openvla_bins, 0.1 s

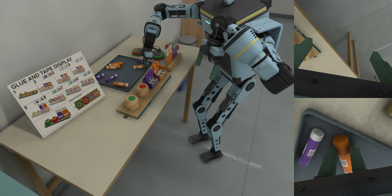R -22 -238 1556, -21 79 58, 27 62 -74, 23. L 262 -128 969, -16 80 57, 32 59 -74, 110. Base. Camera 833, -3 -77 -64

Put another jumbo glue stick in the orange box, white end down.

128 121 123 128 128 128 46 128 128 128 128 128 128 255 128 128 128
